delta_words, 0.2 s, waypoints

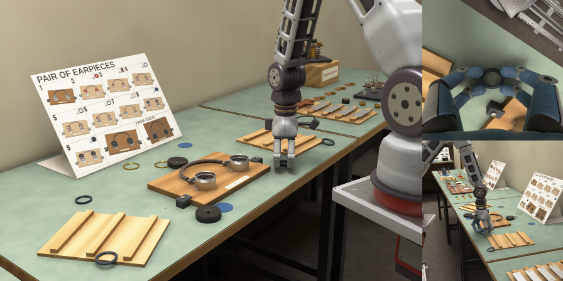R 190 513 1215, 0 100 0, -15 0 -99, 26, tips 19 -22 130, 18 20 130, -18 20 130, -18 -21 131. Camera 1336, -1 34 94, 100 2 0

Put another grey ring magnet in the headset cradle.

R left 17 up 28 near 3 cw 3 close 3t500501500i500497499m500498499r500503498
